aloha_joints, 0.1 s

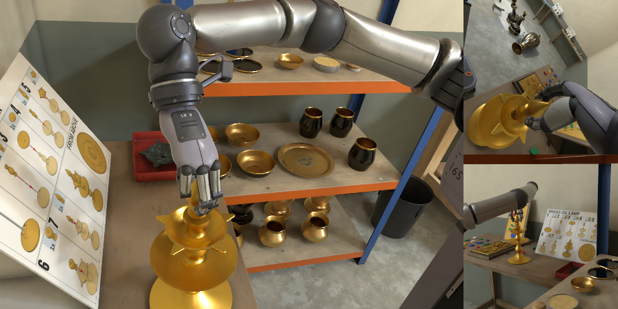R joints 103 17 83 59 -44 -81 -71, 534 38 246, 0 -1 -100, -35 94 -1, 34, tips 12 16 105, 20 62 105, 5 63 105, -9 34 55. Torso joints 768. Base. Camera 549 392 578, -12 -79 -60, -99 7 10
[1.798, 0.303, 1.446, 1.026, -0.761, -1.415, -1.244, 0.42, 0.012, 0.016, 0.105, 0.020, 0.062, 0.105, 0.005, 0.063, 0.105, -0.009, 0.034, 0.055, 0.768, 0.000, 0.000, 0.000]

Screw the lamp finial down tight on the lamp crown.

[1.776, 0.191, 1.459, 0.836, -0.738, -1.608, -1.486, 0.31, 0.012, 0.020, 0.105, 0.020, 0.058, 0.105, 0.005, 0.058, 0.105, -0.009, 0.034, 0.055, 0.768, 0.000, 0.000, 0.000]
